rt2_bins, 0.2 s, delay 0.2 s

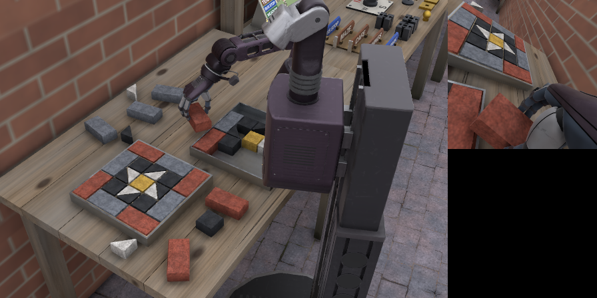R 345 -282 88, 0 0 -100, 84 54 0, 45, tips 12 10 105, 20 67 105, 5 67 105, -9 36 47, -19 35 42. Base. Camera 73 914 1002, 12 -75 -65, -99 -16 0

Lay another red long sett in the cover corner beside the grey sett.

0 98 107 128 128 128 157 159 128 128 128 128 128 128 128 128 128 128 128 128 128 128 128 128 128 128
